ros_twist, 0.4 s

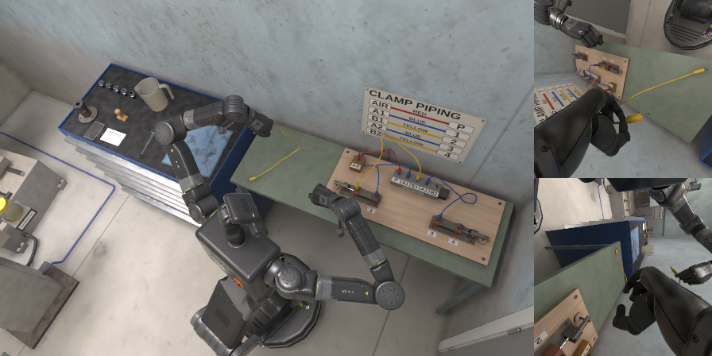R 397 -90 181, 59 33 -74, -49 87 -1, 12, tips 17 28 106, 18 66 108, 7 43 74, -10 41 66, -22 39 59. L 435 238 330, 54 37 -76, 4 89 46, 0, tips 17 -38 106, 19 -51 108, 7 -45 63, -10 -43 55, -22 -42 51. Base. Camera -91 -534 1594, 25 42 -87, 66 -73 -16

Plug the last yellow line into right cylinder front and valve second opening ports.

right_twist: {linear: {x: -0.029, y: 0.191, z: -0.039}, angular: {x: 0.03, y: -0.09, z: -0.10}}
right_gripper: {position: 0.012}
right_thumb: {thumb_x: 0.000, thumb_y: 0.000, thumb_z: 0.000}
right_index: {index_x: 0.000, index_y: 0.000, index_z: 0.000}
right_middle: {middle_x: 0.000, middle_y: 0.000, middle_z: 0.000}
right_ring: {ring_x: 0.000, ring_y: 0.000, ring_z: 0.000}
right_little: {little_x: 0.000, little_y: 0.000, little_z: 0.000}
left_twist: {linear: {x: 0.019, y: -0.014, z: 0.139}, angular: {x: -0.44, y: -0.43, z: 0.35}}
left_gripper: {position: 0.000}
left_thumb: {thumb_x: 0.000, thumb_y: 0.000, thumb_z: 0.000}
left_index: {index_x: 0.000, index_y: 0.000, index_z: 0.000}
left_middle: {middle_x: 0.000, middle_y: 0.000, middle_z: 0.000}
left_ring: {ring_x: 0.000, ring_y: 0.000, ring_z: 0.000}
left_little: {little_x: 0.000, little_y: 0.000, little_z: 0.000}
cmd_vel: {linear: {x: 0.000, y: 0.000}, angular: {z: 0.000}}
